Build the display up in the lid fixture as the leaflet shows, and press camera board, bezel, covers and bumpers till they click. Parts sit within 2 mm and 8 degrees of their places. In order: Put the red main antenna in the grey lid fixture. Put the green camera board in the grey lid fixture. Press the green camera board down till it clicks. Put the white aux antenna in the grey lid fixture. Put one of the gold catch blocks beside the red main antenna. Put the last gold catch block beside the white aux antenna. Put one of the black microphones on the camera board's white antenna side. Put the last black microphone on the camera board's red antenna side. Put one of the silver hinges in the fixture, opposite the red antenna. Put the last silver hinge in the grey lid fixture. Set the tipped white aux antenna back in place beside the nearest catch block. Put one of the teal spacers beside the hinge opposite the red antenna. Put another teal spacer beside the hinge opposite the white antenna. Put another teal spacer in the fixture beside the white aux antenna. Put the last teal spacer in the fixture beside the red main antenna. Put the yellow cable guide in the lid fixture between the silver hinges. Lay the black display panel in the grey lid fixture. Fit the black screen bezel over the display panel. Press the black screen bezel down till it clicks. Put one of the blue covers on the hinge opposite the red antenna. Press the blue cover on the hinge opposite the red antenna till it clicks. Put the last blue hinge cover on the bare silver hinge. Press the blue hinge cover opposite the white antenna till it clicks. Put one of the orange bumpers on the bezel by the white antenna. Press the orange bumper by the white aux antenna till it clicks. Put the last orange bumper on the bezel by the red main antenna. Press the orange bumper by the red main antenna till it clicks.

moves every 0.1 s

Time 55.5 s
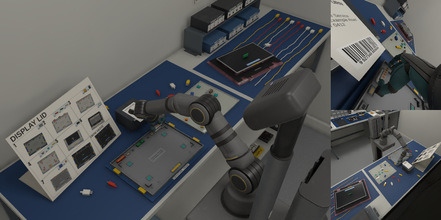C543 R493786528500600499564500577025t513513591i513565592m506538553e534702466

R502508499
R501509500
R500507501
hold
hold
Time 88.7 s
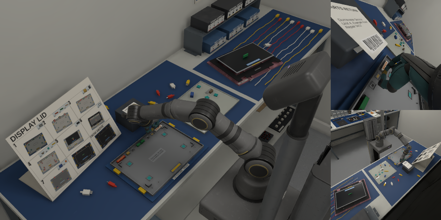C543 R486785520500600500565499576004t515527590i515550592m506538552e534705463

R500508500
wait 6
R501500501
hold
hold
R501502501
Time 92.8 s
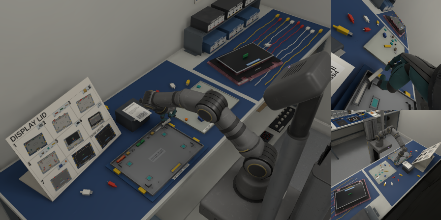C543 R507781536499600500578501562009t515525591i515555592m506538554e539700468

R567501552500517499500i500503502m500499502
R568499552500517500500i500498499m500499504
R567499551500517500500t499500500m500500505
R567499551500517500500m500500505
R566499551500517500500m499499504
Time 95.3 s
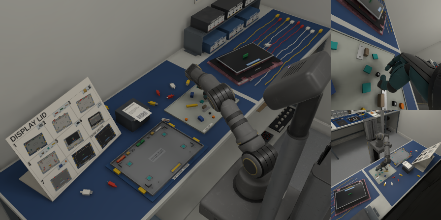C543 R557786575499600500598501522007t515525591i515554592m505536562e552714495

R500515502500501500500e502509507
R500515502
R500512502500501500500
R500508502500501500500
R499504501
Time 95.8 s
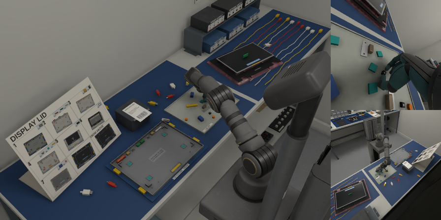C543 R556791576499600500598501521007t515525591i515554592m505536562e552717497

hold
Rt500502500i500497500
Rt500504500i501495500
Ri501495500
Rt500503500i501495500
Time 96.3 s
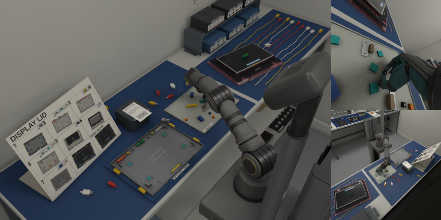C543 R556792576499600500598501521003t515528591i515550592m505536562e552718497

Ri500495500
Rt500497500i500499500
Rt500500498i500498498
Rt501503497i501496497m500500498
Rt501505497i501495497m500500497
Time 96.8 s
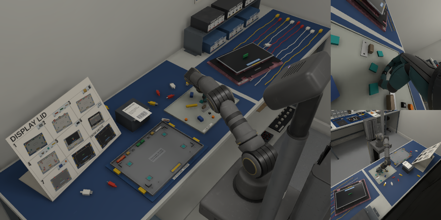C543 R556792576499600500598501521001t515527590i516547591m505536562e552718497

hold
Rt500505499i501494498m500500497
Rm500500497
hold
Rt501507498i501494497m500500497
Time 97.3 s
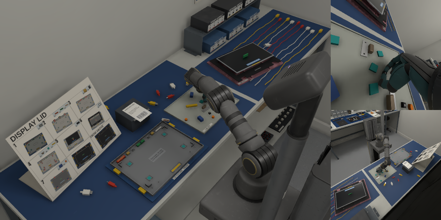C543 R556792576499600500598501521001t515528590i516546592m505536557e552718497

hold
hold
R501495500m500500498
R500490499
R495482496500499500500
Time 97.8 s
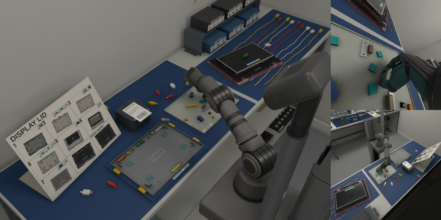C543 R556791576499600500598501521001t515528590i516547592m505537554e552717497

R487477490500497500500m500501499
R473475479500493500500
R461477468500490500500
R449484459500487500500
R442491453500486500500
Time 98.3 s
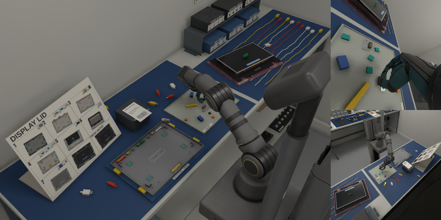C543 R545782567499600500595501530001t515528591i516547592m505537553e549707488

R439497450499485499500
R437499449499485500500
R437500449499485500500
R437500449500484500500
R438500449500484500500
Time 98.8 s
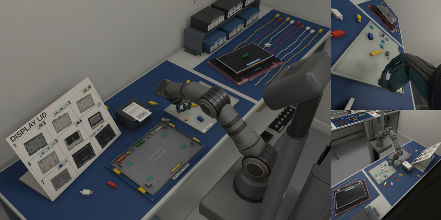C543 R519781546500600500586500550001t515528591i516547592m505537553e542701474

R438499450500484500500
R438500449499485500500
R438500450499485500500e485507482
R441502452500486500500e485510484
R447503457500487500500e485512486
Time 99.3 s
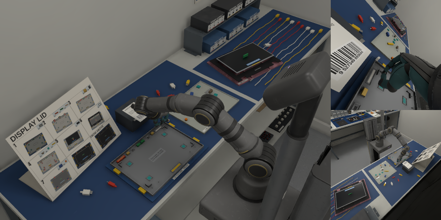C543 R494781524500600500573500568001t515528591i516547592m505537553e536702465

R460509467500490500500
R472512478500493500500
R486514489
R494511496
R499507499
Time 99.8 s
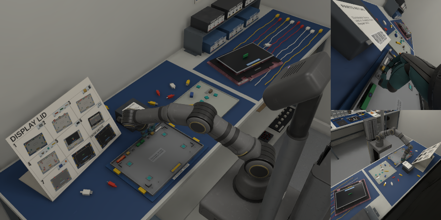C543 R482785515501600500566499575001t515528591i516547592m505537553e531707462

hold
hold
hold
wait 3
R501499502
hold
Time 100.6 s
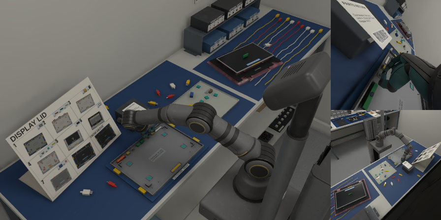C543 R482786515500600500566500575001t515528591i516547592m505537553e531708462

hold
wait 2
R501502500499499500500
R501505500
R501507500
R500507500
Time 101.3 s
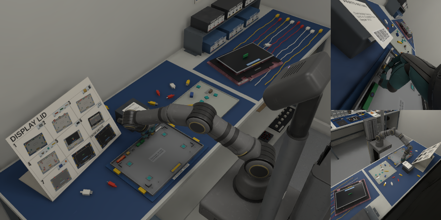C543 R482788515500600500565500576001t515528591i516547592m505537553e531708462

R500505500
hold
hold
hold
R500501501
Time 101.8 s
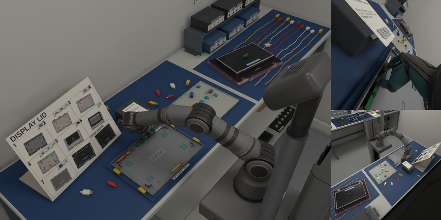C543 R482789515500600500565500576001t515528591i516547592m505537553e531709462

R500502501t501504498i501495497
Rt500501499i500498499
Rt500499500i500501500
Rt500499500i500502500
Rt500498500i500503500
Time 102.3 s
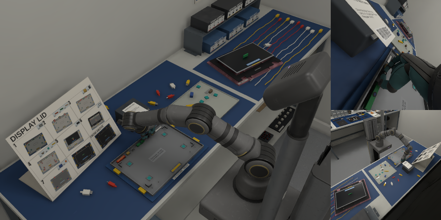C543 R482789515500600500565500576003t515527591i516547592m505537553e531709462

Rt500498500i500503500
Rt500498500
Rt500499500i499503501
Rt500501500
hold
Ri500503502
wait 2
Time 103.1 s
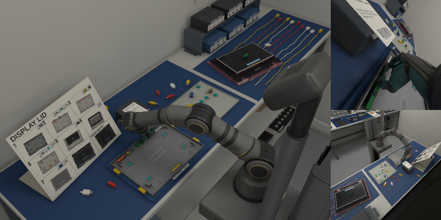C543 R482789514500600500565500576005t515526591i516549591m505537553e531709462

R501497501
R502493501t500498500i499505502
R507486504500501500500i499505501
R514480508500502501500t500499500i499504500m500500502
R529479515500504500500i500501499m500500505
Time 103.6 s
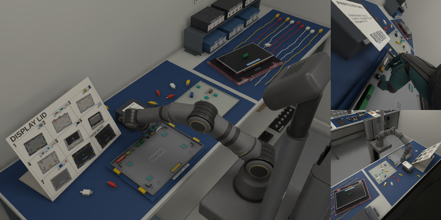C543 R484785516500600500566500575009t515525591i515555593m505537554e532706462

R543482523500506500500
R556489530500508500500i500499499m500500505
R564494534500509500500m500500504
R568498536500509500500m500499504
R570499537500509500500
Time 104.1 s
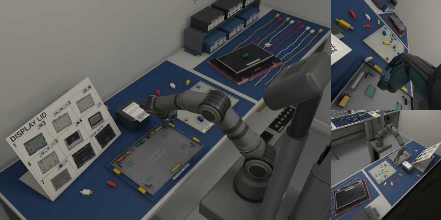C543 R508781529500600500574500567008t515525591i515554592m505537561e542697464

R571500537500510500500
R571500537500510500500
R571500537500510500500
R569500537500509500500
R567500535500509500500
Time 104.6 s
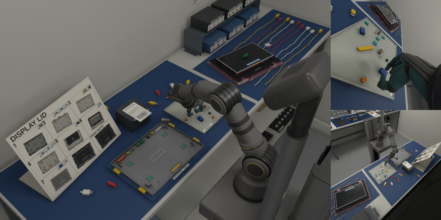C543 R537781544499600500583501556008t515525591i515554592m505536562e550692470

R562501532501509499500
R550504526501507499500
R536508519500505499500
R520509511500503500500
R509509505
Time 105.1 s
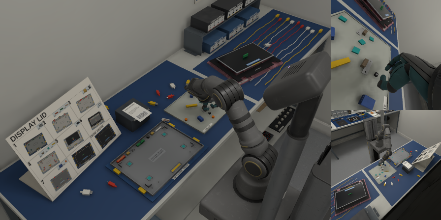C543 R554783553500600500587500549008t515525591i515554592m505536562e553693476

R502506502
hold
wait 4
R500500499
R499500499
hold
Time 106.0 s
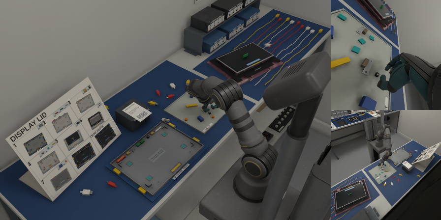C543 R554785553500600500587500549008t515525591i515554592m505536562e553694476

hold
hold
R500504501
R500508502
R499513502
R499515502
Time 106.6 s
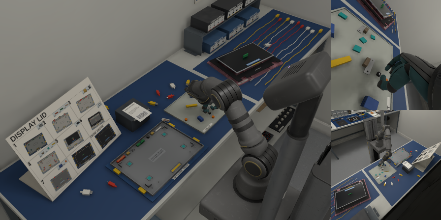C543 R554787554500600500587500549008t515525591i515554592m505536562e552695477

R499515502e497506508
R499513502
R500509502
hold
hold
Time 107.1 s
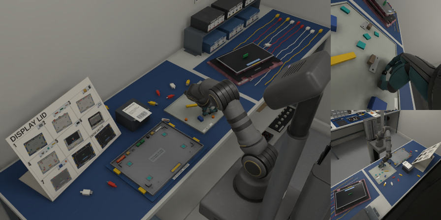C543 R554792554500600500587500549008t515525591i515554592m505536562e551697480

Rt500502500i500497500
Rt500504500i500495500
Rt500504500
Ri501495500
Rt500502500i501495500
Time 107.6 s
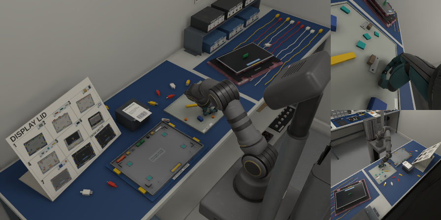C543 R554792554500600500587500549002t515528591i515550592m505536562e551697480

Ri501495500
Rt500499499i500499499
Rt500502498i500497498m500500499
Rt501505496i501496496m500500497
Rt501505497i501496497
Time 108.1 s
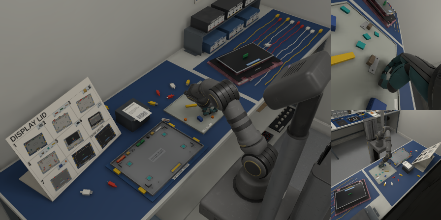C543 R554792554500600500587500549001t515528590i516547591m505536561e551697480

R500499500t501506498i501494498m500500497
Rm500500497
hold
Rm500500497
hold
hold
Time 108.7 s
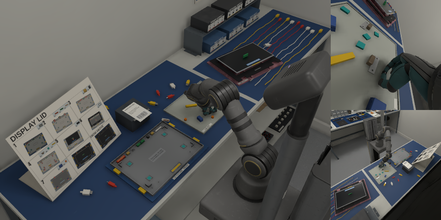C543 R553792554500600500587500549001t515528590i516547592m505536555e551697479

R500496500i501495496m500500498
R499492500
R495484497
R488478493500499500500
R475475484500497500500m500501499
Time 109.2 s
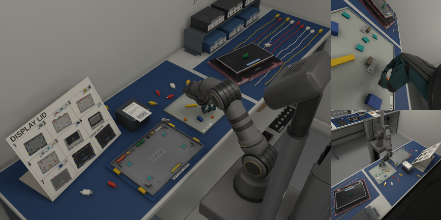C543 R551786553500600500587500549001t515528590i515547591m505536554e552695478

R461477475500495500500
R448484466500493500500
R440490461500493500500
R437496459500493500500
R435499458500493500500
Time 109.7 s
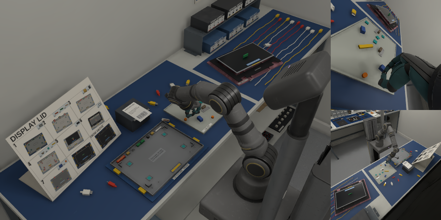C543 R529781538500600501582500557001t515528590i515547591m505537553e550692468

R435500458499493500500
R435500457499492500500
R435500457499493500500
R435500457500493500500
R435500458500493500500
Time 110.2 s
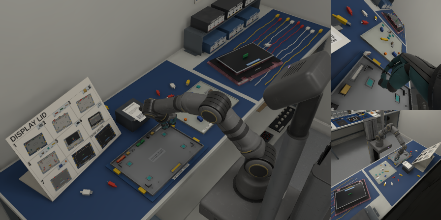C543 R502781520500600500576500565001t515528590i515547591m505537553e541696462

R435500458500493500500
R435500458500492500500
R436500458500492500500
R440502461499493501500
R446504465499494501500
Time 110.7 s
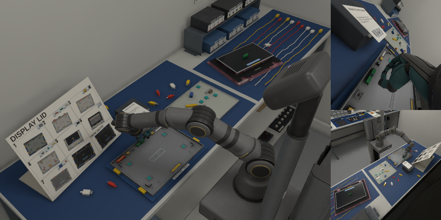C543 R476781502500600500569500573001t515528590i515547591m505537553e530707457

R459509474499495501500
R473513483500496500500
R486513491
R495511497
R499506500
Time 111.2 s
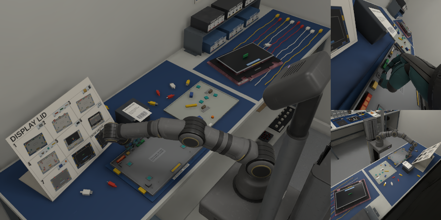C543 R466786496501600500565499576001t515528590i515547591m505537553e524717455

hold
hold
hold
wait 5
R501502501
R501505501
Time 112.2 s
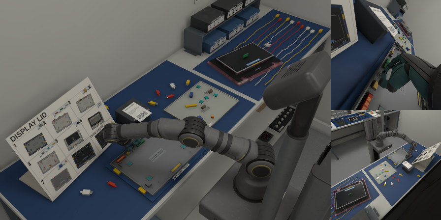C543 R467787496500600500565500576001t515528590i515547591m505537553e524718455

R501508500
R501509500
hold
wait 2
R500502501
R500503500t500505498i501496498
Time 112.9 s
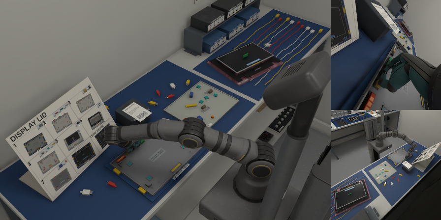C543 R467789496500600500565500576001t515528590i516547591m505537553e524719455

Rt500502499i500499499
Rt500499500i500501500
Rt500498500i500501500
Rt500497500i500502500
Ri499503500
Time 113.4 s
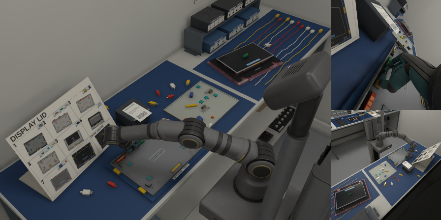C543 R467789496500600500565499576002t515527589i516548590m505537553e524719455

Rt500497501
Ri499503501
Rt500497502i499503502
Rt500496502i499504502
hold
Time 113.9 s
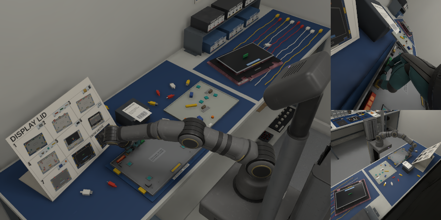C543 R467789496500600500565500576004t515526589i515549591m505537553e524719455

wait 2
R500503501t501497502
Ri500502501
Rt501497502
R500501501
R500497501
R503491503t500490501i499509500m500499503
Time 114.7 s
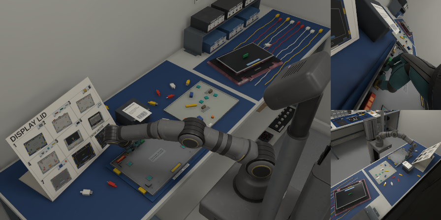C543 R467789496500600500565500576008t515524591i515552592m505537553e524719455

R509482507t499486502i498511499m500499506
R521478516t498492500i499508500m500499507e516471506
R536479528t499500499i500503500
R550485538m500500504
R560491546t500504499i500499500
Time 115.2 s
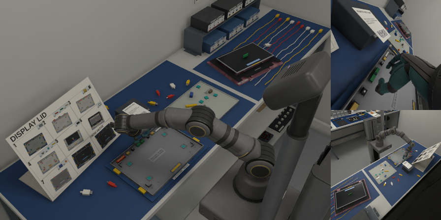C543 R478782506500600500565500576019t514516591i514561592m505536561e530707457

R565496549500501500500
R567498551
R568499551
R568499551500501500500
R568500551
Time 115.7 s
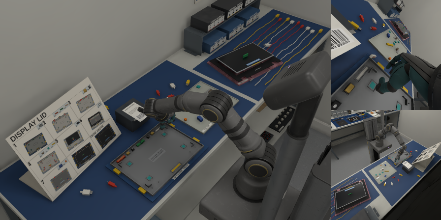C543 R506781527500600500566500575017t514518591i514561592m505536562e542695462

R567500551
R565500550500501500500
R562500547
R554499541
R541499531
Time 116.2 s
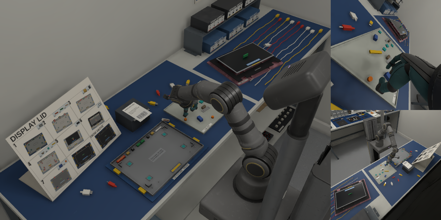C543 R531781546499600500567501574017t514518591i514561592m505536562e551691469

R525499520
R513500510
hold
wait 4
R499500500
hold
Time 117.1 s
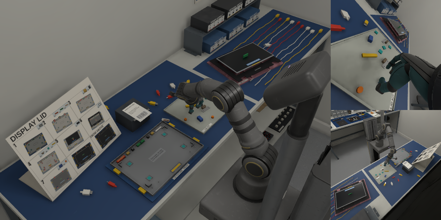C543 R535781550500600500567500574017t514518591i514561592m505536562e552691471

R499500500
R499500500
hold
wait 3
B502493500
B506480500
